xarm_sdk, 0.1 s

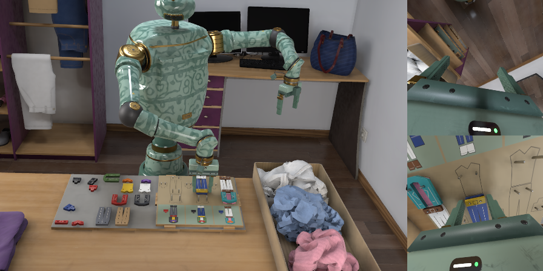R 474 -216 43, 0 -1 -100, -67 -74 0, 51. L 457 327 239, 0 0 -100, 0 100 0, 110. Base. Camera 1563 -1374 1042, -62 65 -43, 71 71 6
right.set_servo_cartesian([474.2, -215.5, 43.3, 179.7, -0.4, -41.9])
right.set_gripper_position(392)
left.set_servo_cartesian([456.5, 326.5, 238.8, -180.0, 0.0, -179.9])
left.set_gripper_position(850)
base.move(0.0, 0.0, 0.0)

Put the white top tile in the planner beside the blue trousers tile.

right.set_servo_cartesian([473.9, -216.2, 45.8, 179.7, -0.5, -42.0])
right.set_gripper_position(453)
left.set_servo_cartesian([456.3, 326.5, 238.9, -180.0, 0.0, -179.9])
base.move(-0.1, -0.1, 0.0)
